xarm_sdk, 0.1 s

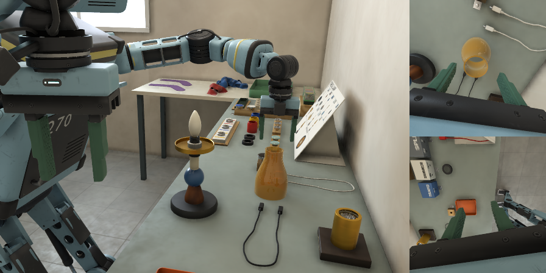R 419 -424 359, 0 0 -100, -97 -24 0, 51. L 633 262 193, 1 0 -100, 100 8 1, 80. Base. Camera 656 -736 529, -23 91 -33, 97 25 2
right.set_servo_cartesian([419.3, -424.0, 358.8, -179.7, 0.2, -76.3])
right.set_gripper_position(393)
left.set_servo_cartesian([633.0, 262.4, 192.8, 179.5, 0.2, 94.3])
left.set_gripper_position(620)
base.move(0.0, 0.0, 0.0)

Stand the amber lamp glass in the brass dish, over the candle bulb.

right.set_servo_cartesian([419.5, -423.8, 358.8, -179.7, 0.2, -76.3])
left.set_servo_cartesian([632.3, 261.4, 186.8, 179.6, 0.2, 94.3])
base.move(-0.1, -0.1, 0.0)
